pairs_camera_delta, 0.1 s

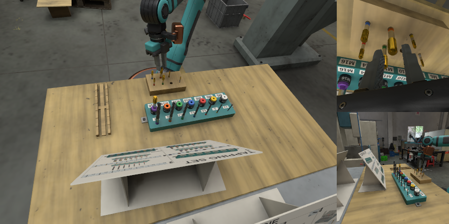R -31 -208 766, 8 69 72, 68 -57 47, 27. Camera 627, 11 -55 -83

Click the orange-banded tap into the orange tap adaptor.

position x=+0 y=+11 z=+14 rotation rx=-0.1 ry=+0.1 rz=+0.0
